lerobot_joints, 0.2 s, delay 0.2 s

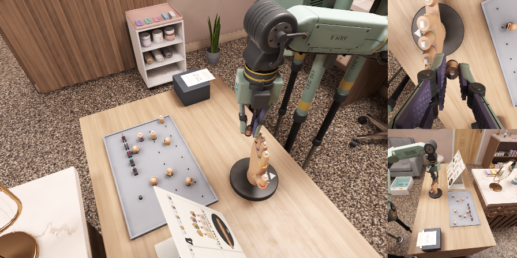R joints -105 110 67 110 63 103 107, 518 289 215, 1 0 -100, 88 -48 1, 15. Torso joints 611. Base. Camera 815 594 658, -30 -61 -74, -88 47 -3
{"j1.pos": -105.2, "j2.pos": 109.6, "j3.pos": 67.2, "j4.pos": 110.2, "j5.pos": 63.2, "j6.pos": 102.6, "j7.pos": 106.6, "grip.pos": 13, "t1.pos": 610.8, "forward.pos": 0.0, "left.pos": 0.0, "turn_left.pos": 0.0}

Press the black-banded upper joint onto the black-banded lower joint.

{"j1.pos": -111.1, "j2.pos": 110.1, "j3.pos": 62.5, "j4.pos": 111.9, "j5.pos": 59.6, "j6.pos": 105.6, "j7.pos": 107.0, "grip.pos": 0, "t1.pos": 611.5, "forward.pos": -0.1, "left.pos": 0.2, "turn_left.pos": 0.0}
